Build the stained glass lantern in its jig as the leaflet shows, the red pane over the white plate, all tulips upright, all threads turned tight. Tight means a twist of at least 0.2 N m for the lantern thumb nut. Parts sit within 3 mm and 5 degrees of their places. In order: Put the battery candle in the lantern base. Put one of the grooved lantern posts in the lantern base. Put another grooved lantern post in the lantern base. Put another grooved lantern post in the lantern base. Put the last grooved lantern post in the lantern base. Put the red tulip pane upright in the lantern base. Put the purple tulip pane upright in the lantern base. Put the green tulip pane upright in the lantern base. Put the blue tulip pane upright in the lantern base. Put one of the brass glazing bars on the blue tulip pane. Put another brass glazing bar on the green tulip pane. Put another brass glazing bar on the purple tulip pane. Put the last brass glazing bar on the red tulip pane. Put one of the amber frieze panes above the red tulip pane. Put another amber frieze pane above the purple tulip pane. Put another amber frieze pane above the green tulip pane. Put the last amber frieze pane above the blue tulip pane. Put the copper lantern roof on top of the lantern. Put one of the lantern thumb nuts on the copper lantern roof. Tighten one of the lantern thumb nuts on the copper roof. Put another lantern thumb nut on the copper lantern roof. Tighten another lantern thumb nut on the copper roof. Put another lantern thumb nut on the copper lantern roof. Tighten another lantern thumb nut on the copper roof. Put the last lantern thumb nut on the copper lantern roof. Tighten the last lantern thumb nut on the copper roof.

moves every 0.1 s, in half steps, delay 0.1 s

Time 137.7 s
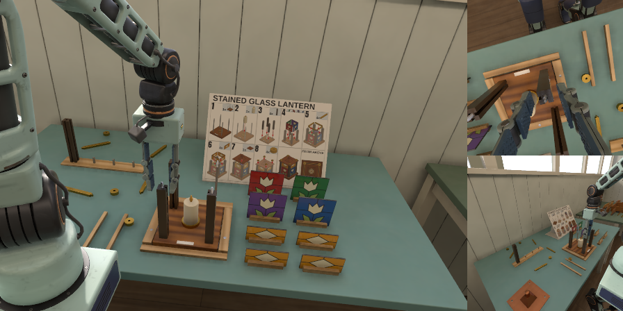C531 R465614411499600500400499506040e436497342

R487432511
R476446521500500500506
R458466538
R444484551
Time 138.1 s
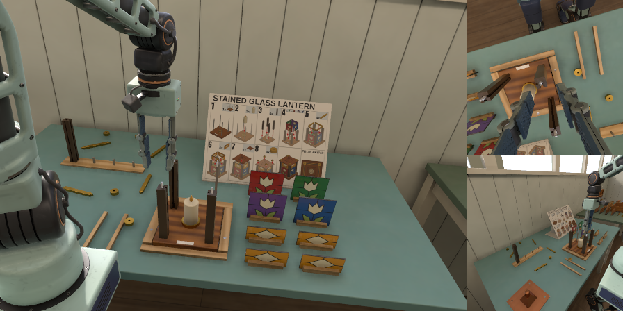C531 R463599413500600500400500507041e439498334

R433500563
R426508568
R423512571
R422512574
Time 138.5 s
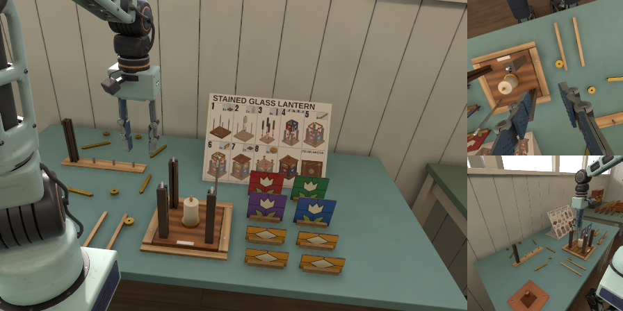C531 R449598426500600500400500507046e434496345

R423512571
R421512572
R423512571
R422512574
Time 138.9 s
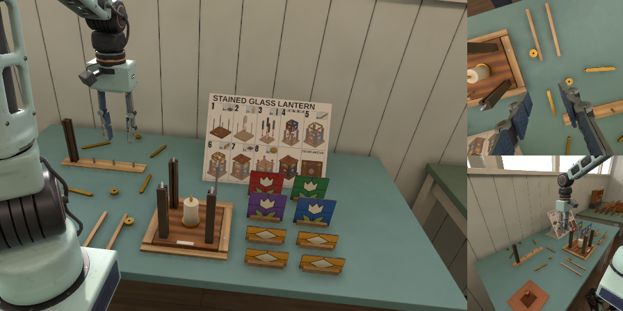C531 R431601442500600499400500507046e425497361

R423512571e448520563
R423512571503498501500e445524561
R421512572
R424512573
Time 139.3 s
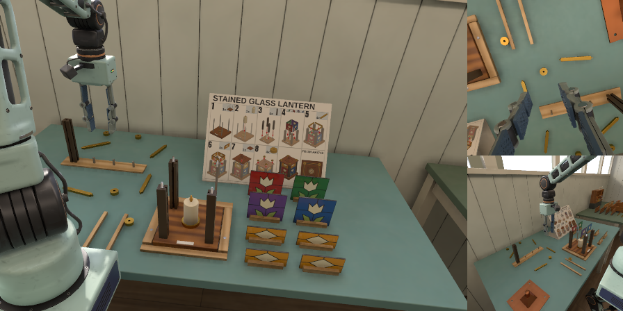C531 R414603458500600499400500506046e413501376

R424512573
R423510571
R421510572
R422512574
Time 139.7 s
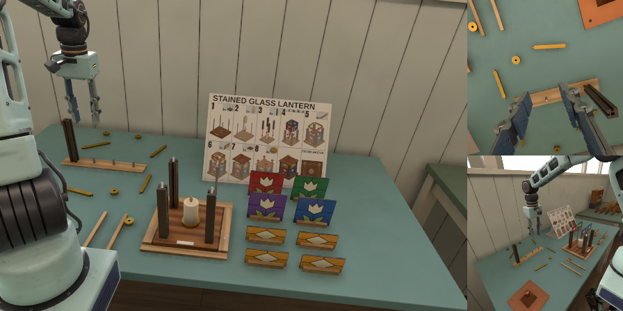C531 R397606473500600499400500506046e402509390

R424514573
R428512567
R437510558
R447508550
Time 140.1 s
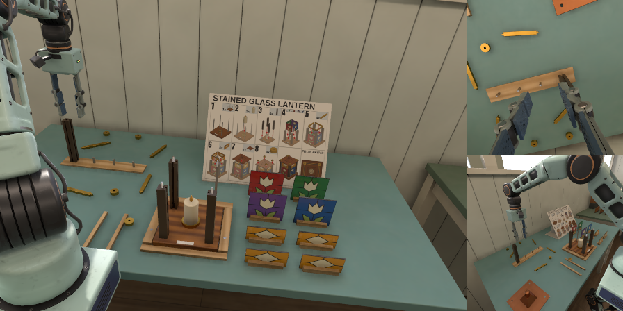C531 R380609489500600499400500506046e394522404

R462506536
R479504520
R491500510
hold
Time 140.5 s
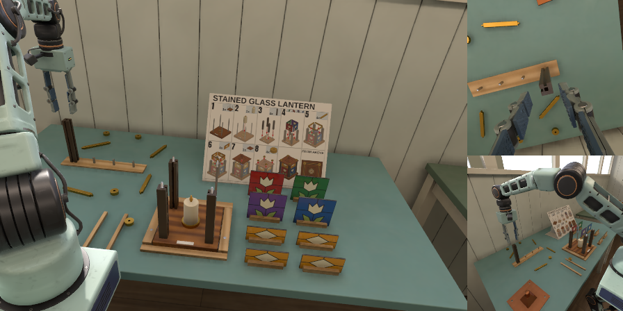C531 R371610497500600500400500506046e391532412

hold
hold
R502508499
R502520499499500498500
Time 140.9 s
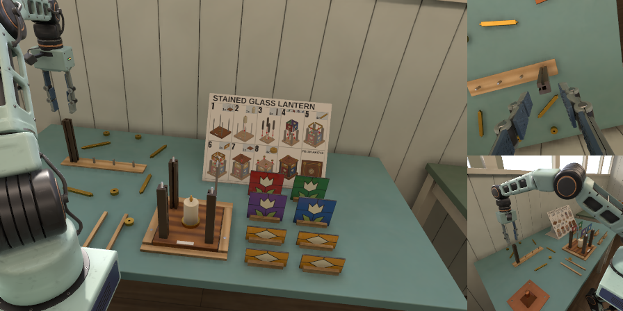C531 R371610498500600500400500506046e391532412

R500534500
R501544502500502500500
R503546501
R502542499e489510504
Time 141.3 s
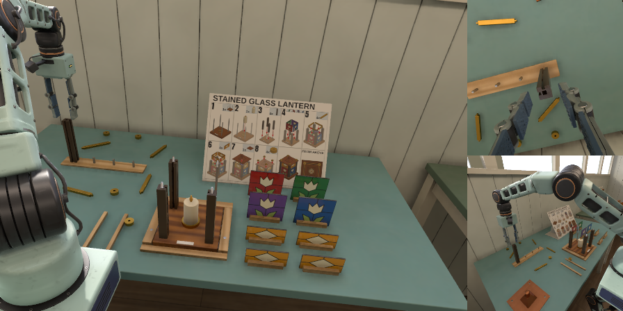C531 R371617498500600500400500507046e390533413

R498530501
R498520501
R500510500
hold
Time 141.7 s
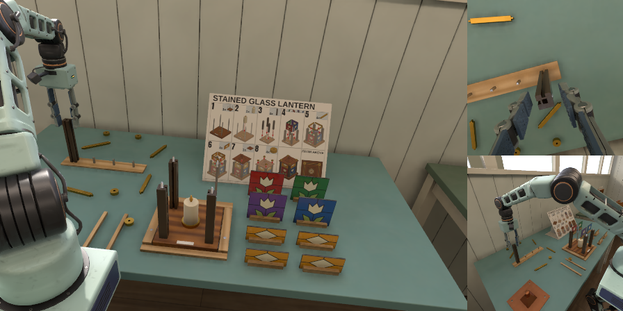C531 R371624498500600500400500507046e388535413

hold
R500498500500500500460
R500498500500500500460
R500500500500500500460
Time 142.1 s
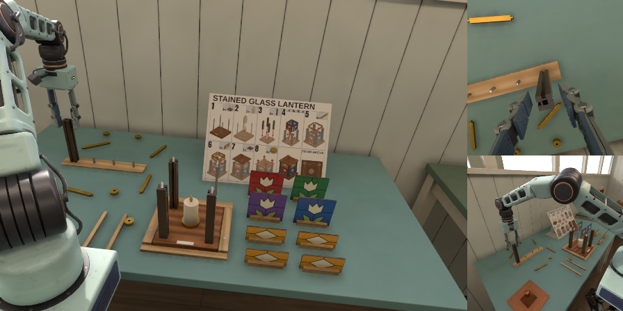C531 R371625498500600500400500507043e388535413

R500500500500500500467
hold
hold
hold
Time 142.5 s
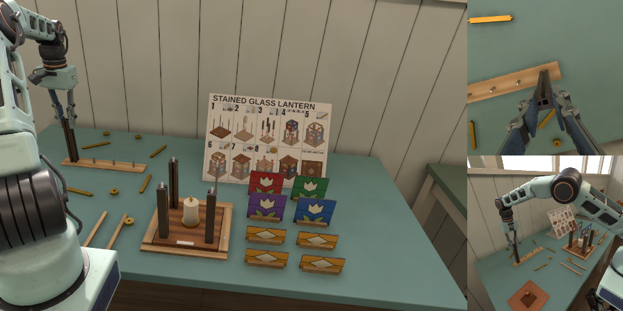C531 R371624498500600500400500507022e388535413

hold
R500492500
R500480500
R500462500
R500446500
R503432497
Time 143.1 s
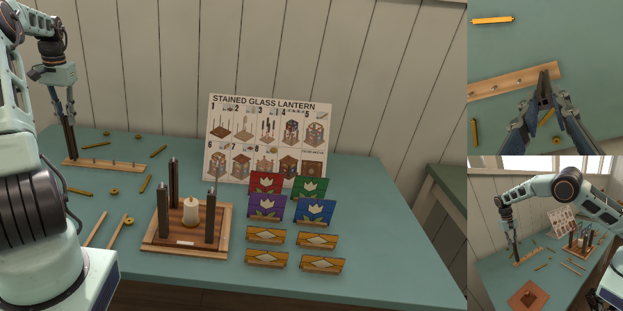C531 R371620498500600500400500507022e389534413

R509426495498502501500
R522426490498508501500
R538436482500514500500
R559448473500520500500
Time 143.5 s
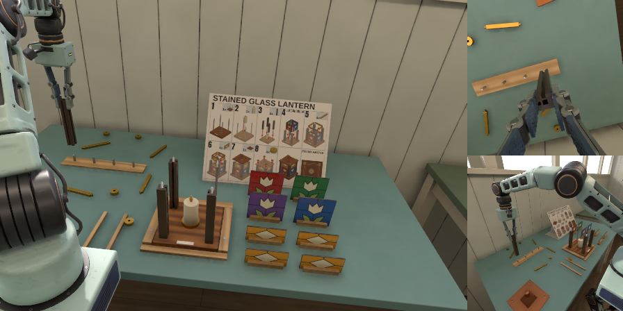C531 R373605496500600499400500509022e392530411

R576458463499526498500
R586464460499532498500
R591466458500534500500
R595468457500532500500e527458457
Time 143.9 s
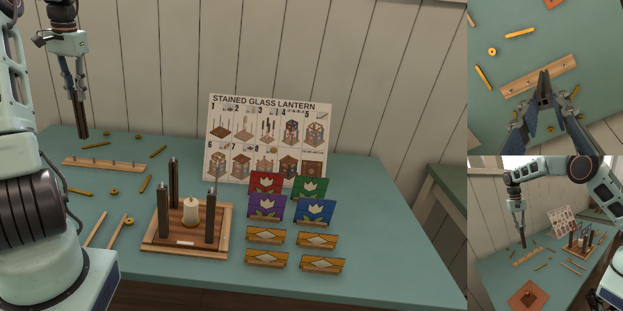C531 R389595489500600500404500528022e398519402

R593470457499532498500
R589470457497534499500
R591470458497532499500
R595470457499532498500
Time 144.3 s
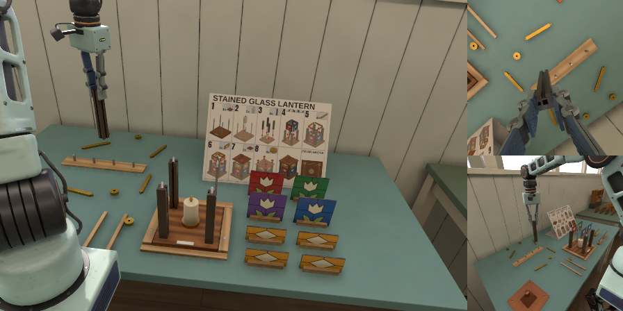C531 R409589480500600500414500552022e405510392

R595468457499534498500
R592468455499534498500
R591470458498532501500
R593468457500532500500
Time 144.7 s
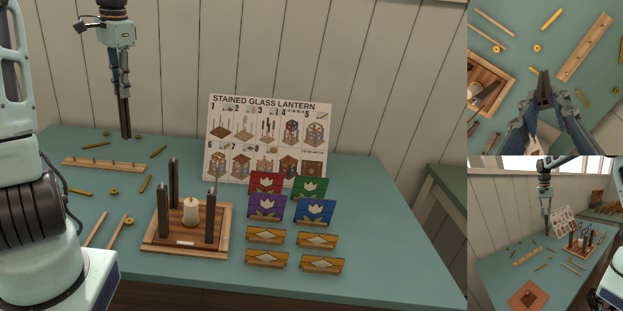C531 R430582470501600500430500572022e412504384

R593468457499532498500
R592470455499534498500
R589472458499532498500
R591474458500532500500
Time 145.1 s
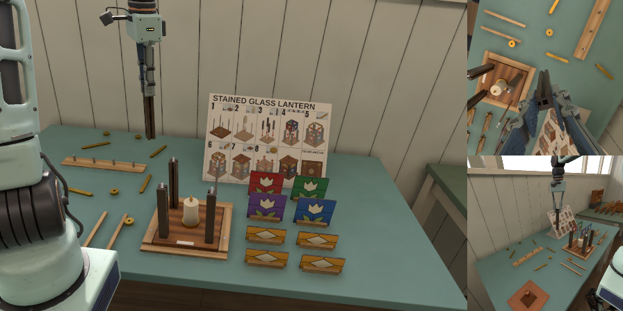C531 R450575461501600500450501587022e419501379

R593478457500534500500e515498499
R593488457500534500500
R593498457499534498500
R597506456499534498500
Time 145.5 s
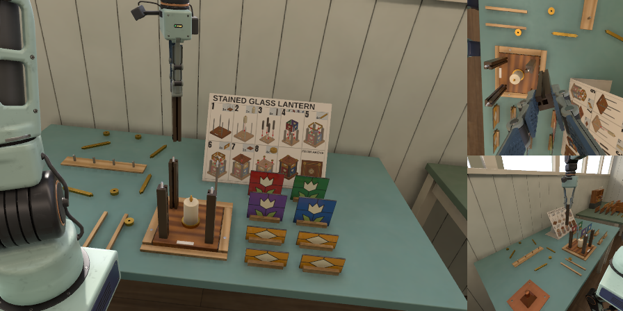C531 R470571452500600500474500596022e423501377

R593512457499532498500
R580514462499528498500
R564512470499522498500
R544508481499516498500
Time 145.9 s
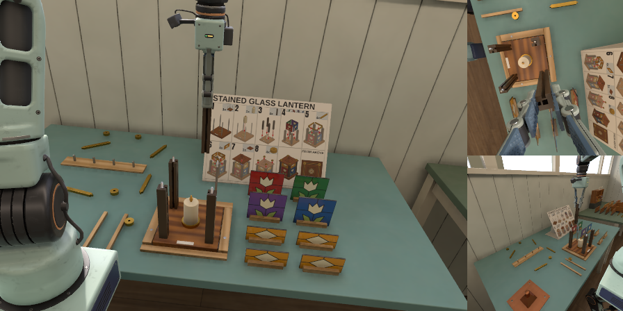C531 R490573442500600500498500600022e427502381

R528504488499510498500
R513500494
hold
hold
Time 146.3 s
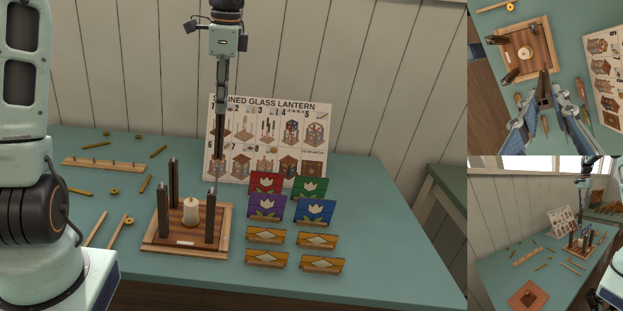C531 R497575439501600499506501600022e429503383

R500500500
hold
R501502502
R499506503
R499510503501502502500
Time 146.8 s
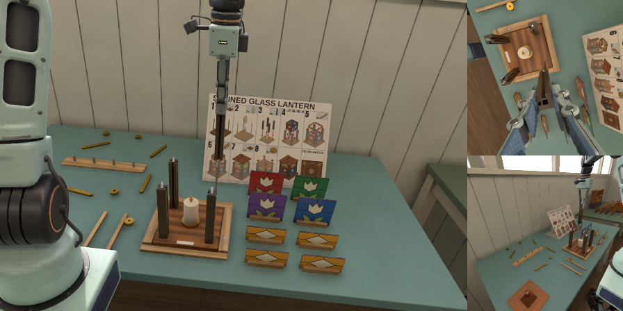C531 R497575439501600499506501600022e429503383

R499514503
R501514502
R500510500
R500506500
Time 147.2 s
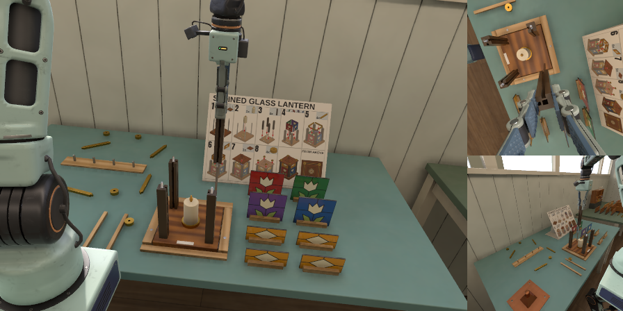C531 R497578440500600499507501600022e429503384

R500504500
hold
hold
hold
R500510500
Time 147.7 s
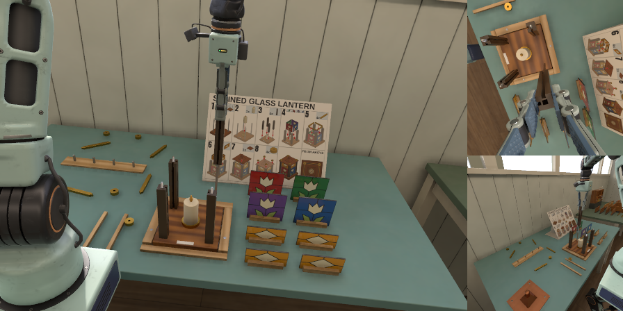C531 R497579440500600499507501600022e429503385

R500522500
R500540500
R500554500
R500564500e493508517
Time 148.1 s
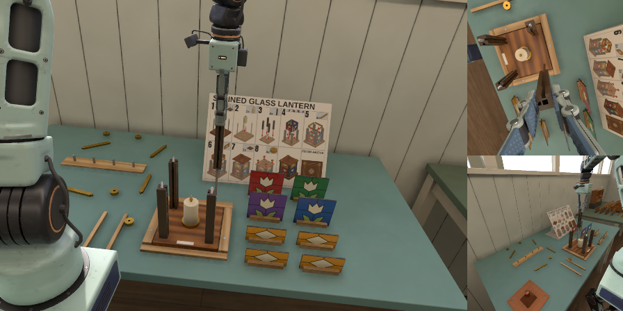C531 R497584440500600499507501600022e429504385

R499566498
R499568498
R502566499
R500568500
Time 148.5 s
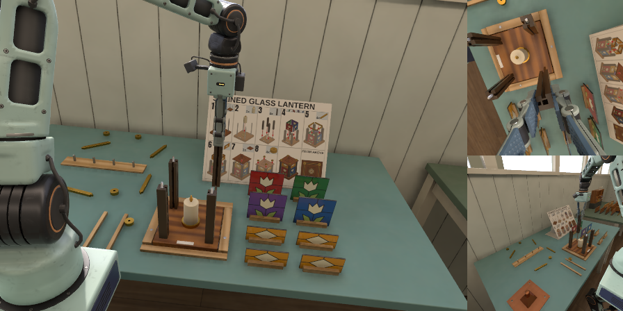C531 R497599440500600499507501600022e428506390

R500568500
R499562498
R500556500
R502542499
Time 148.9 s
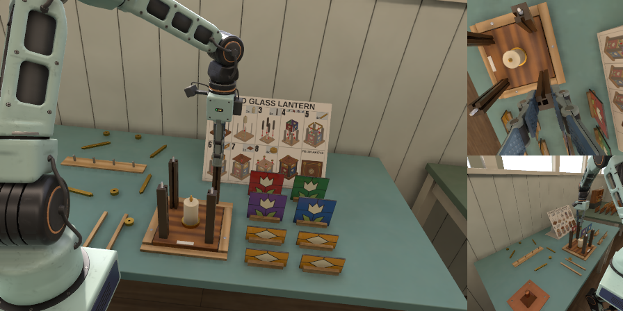C531 R497614439500600499507501600022e430509395

R499530498
R500516500
R500506500
hold
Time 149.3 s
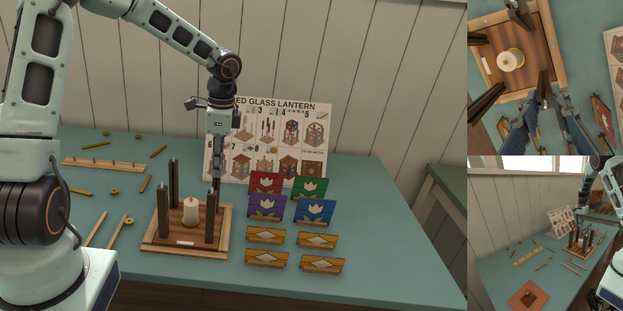C531 R497621439500600500507500600022e431510398

hold
R500504500500500500518
hold
hold
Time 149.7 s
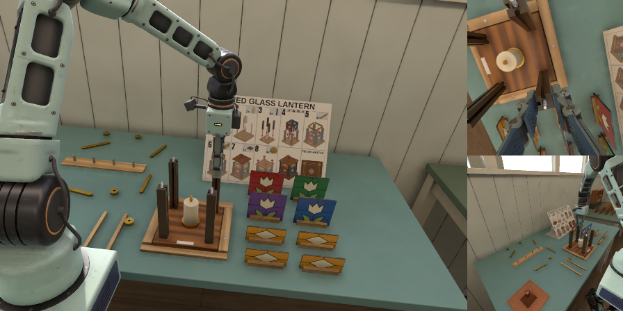C531 R497622439500600500507500600029e431511398

hold
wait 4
R500492500
R500480500
R500464500
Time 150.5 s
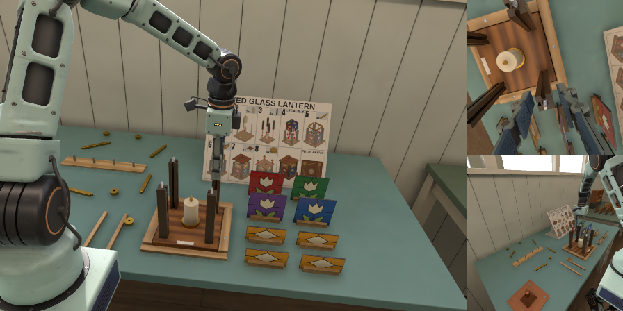C531 R497621439500600500507500600040e431510398

R500450500
R502436499e490488478
R503430501
R511442509
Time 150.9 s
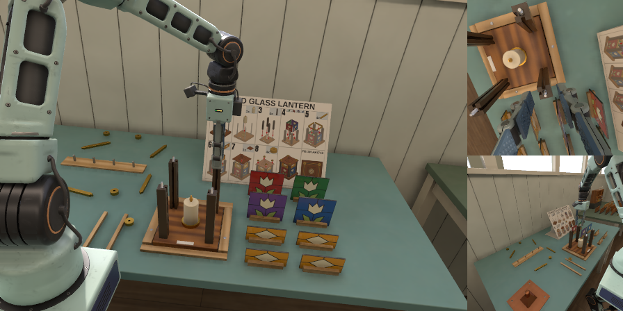C531 R497610439500600500507500600040e429508393

R523462517500500500503
R540492529
R551518537
R562540544
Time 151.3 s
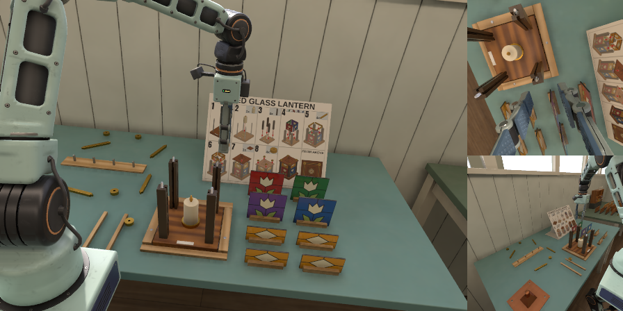C531 R502602443501600500507500600043e431509395

R570552550
R571556552
R571556552
R571556552
